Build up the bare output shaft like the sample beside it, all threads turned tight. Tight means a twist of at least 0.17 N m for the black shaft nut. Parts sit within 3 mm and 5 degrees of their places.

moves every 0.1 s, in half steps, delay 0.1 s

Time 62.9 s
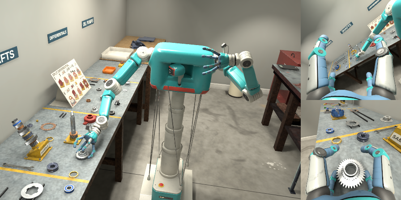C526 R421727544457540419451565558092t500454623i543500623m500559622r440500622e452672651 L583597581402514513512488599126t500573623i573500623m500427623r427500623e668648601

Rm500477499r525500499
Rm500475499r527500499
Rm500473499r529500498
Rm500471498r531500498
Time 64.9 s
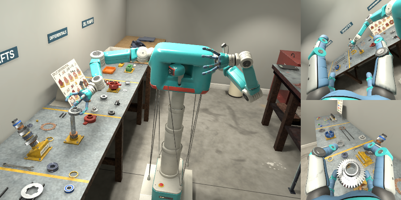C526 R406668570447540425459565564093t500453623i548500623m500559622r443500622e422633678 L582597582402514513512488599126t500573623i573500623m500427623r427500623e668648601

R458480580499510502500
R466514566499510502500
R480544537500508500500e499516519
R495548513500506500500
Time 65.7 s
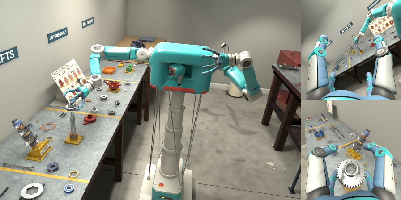C526 R398673586440539431465565567093t500453623i548500623m500559622r443500622e421625690 L582597582402514513512488599126t500573623i573500623m500427623r427500623e668648601

hold
hold
hold
hold
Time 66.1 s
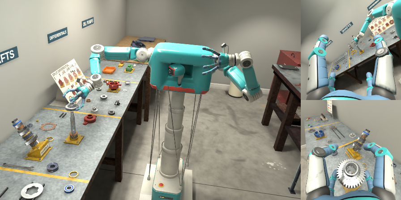C526 R398673586440539431465565568093t500453623i548500623m500559622r443500622e421625690 L582597581402514513512488599126t500573623i573500623m500427623r427500623e668648601

hold
R504482500
R507470499498498499500
R506474500
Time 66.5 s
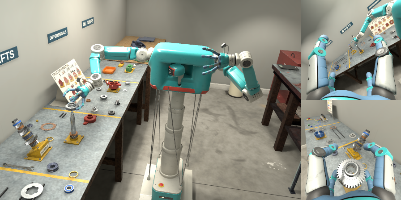C526 R398671585440539430465565567093t500453623i548500623m500559622r443500622e421625690 L582597581402514513512488599126t500573623i573500623m500427623r427500623e668648601

hold
hold
hold
hold
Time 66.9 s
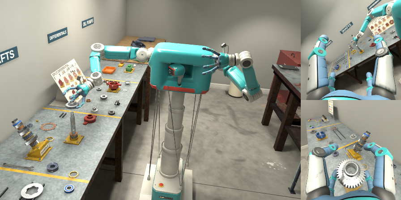C526 R399669585440539430464565567093t500453623i548500623m500559622r443500622e421623690 L582597582402514513512488599126t500573623i573500623m500427623r427500623e668648601

hold
hold
hold
R502508505502500501500
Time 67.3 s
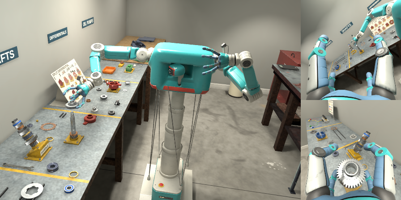C526 R399669585440539430464565567093t500453623i548500623m500559622r443500622e421623690 L582597582402514513512488599126t500573623i573500623m500427623r427500623e668648601

R503518510
R501514509
hold
hold
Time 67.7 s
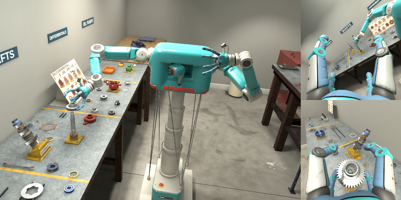C526 R399673586440539430464565567093t500453623i548500623m500559622r443500622e421624690 L582597582402514513512488599126t500573623i573500623m500427623r427500623e668648601

R504494502
hold
hold
hold
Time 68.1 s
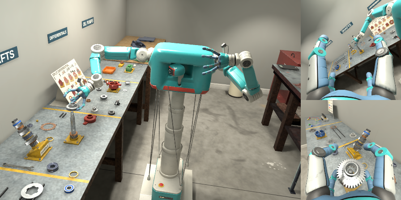C526 R399673586440539430464565567093t500453623i548500623m500559622r443500622e421625690 L582597582402514513512488599126t500573623i573500623m500427623r427500623e668648601

hold
hold
R497508497
R496522490
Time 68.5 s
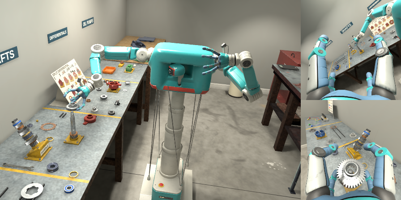C526 R399673586440539430464565567093t500453623i548500623m500559622r443500622e421625690 L582597582402514513512488599126t500573623i573500623m500427623r427500623e668648601

R497532492
R498534499
R501536503
R503536503498502499500
